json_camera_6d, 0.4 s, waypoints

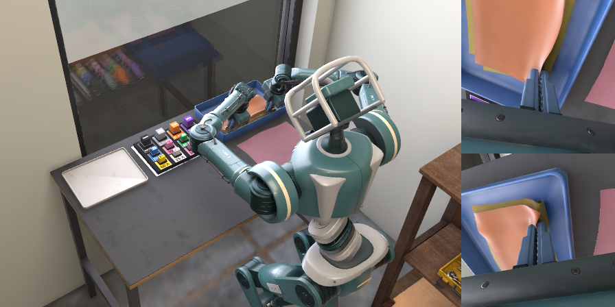R 155 -186 2274, -20 53 82, 56 75 -34, 2. L 2 -111 2189, -21 52 83, 57 76 -33, 2. Base. Camera 1493, 3 -71 -70
{"right": {"position": [0.155, -0.186, 2.274], "rotation": [0.802, -0.391, 0.452, 0.561, 0.752, -0.345], "gripper": 0.002}, "left": {"position": [0.002, -0.111, 2.189], "rotation": [0.797, -0.401, 0.452, 0.566, 0.756, -0.328], "gripper": 0.002}, "base": [0.000, 0.000, 0.000]}

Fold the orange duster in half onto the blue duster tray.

{"right": {"position": [0.158, -0.182, 2.271], "rotation": [0.798, -0.404, 0.448, 0.582, 0.709, -0.397], "gripper": 0.001}, "left": {"position": [0.006, -0.108, 2.186], "rotation": [0.798, -0.402, 0.450, 0.580, 0.714, -0.392], "gripper": 0.000}, "base": [0.000, 0.000, -0.001]}
